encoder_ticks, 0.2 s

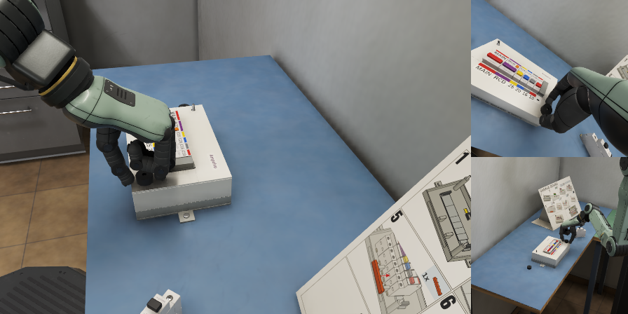R joints 96 -6 108 26 -75 -45, 134 -422 81, 0 0 -100, 62 -78 0, 16, tips 19 31 149, 22 78 151, 8 54 84, -14 51 74. Torso joints 821. Base. Camera -196 -732 451, 71 35 -61, 46 -89 3
3145,1985,3273,2344,1191,1531,16,19,31,149,22,78,151,8,54,84,-14,51,74,821,0,0,2048

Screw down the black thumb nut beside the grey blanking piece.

3145,1985,3273,2343,1191,1531,10,4,36,149,36,73,151,8,54,84,-14,51,73,821,0,0,2048
